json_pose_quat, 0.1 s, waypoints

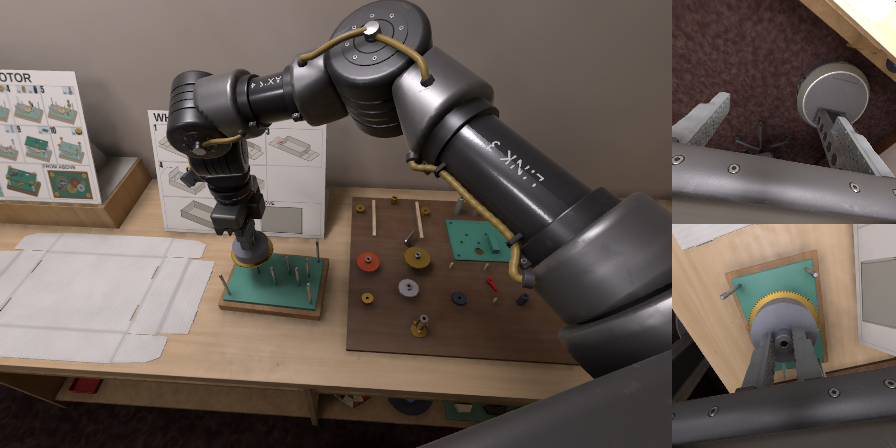R 561 26 157, 0 0 -100, 92 -40 0, 19. L 296 459 311, 0 0 -100, 0 -100 0, 110. Base. Head -17 48. Camera 126 -22 652, 64 -19 -75, -29 -96 0
{"right": {"position": [0.561, 0.026, 0.157], "rotation": [0.001, 0.836, 0.549, -0.001], "gripper": 0.019}, "left": {"position": [0.296, 0.459, 0.311], "rotation": [0.000, 1.000, 0.000, 0.000], "gripper": 0.110}, "base": [0.000, 0.000, 0.000], "head": [-0.294, 0.842]}

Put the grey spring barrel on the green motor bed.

{"right": {"position": [0.562, 0.026, 0.153], "rotation": [-0.002, 0.836, 0.548, 0.001], "gripper": 0.000}, "left": {"position": [0.295, 0.458, 0.312]}, "head": [-0.308, 0.846]}
